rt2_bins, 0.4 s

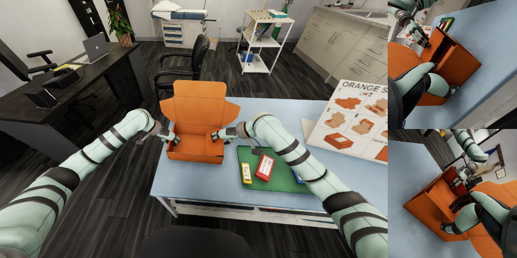R 500 -78 72, 23 11 -97, 12 98 14, 37, tips 13 15 104, 17 66 105, 3 64 104. L 509 150 20, 14 0 -99, -2 100 0, 4, tips 13 -39 102, 18 -54 104, 4 -55 102. Base. Head 4 40. Camera 166 7 543, 65 6 -76, 8 -100 -1

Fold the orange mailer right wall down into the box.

0 128 128 128 127 127 128 143 128 128 128 128 126 128 128 128 128 128 128 128 128 128 128 255 128 128 128 128 128 128 128 128 128 128 128 128 128 128
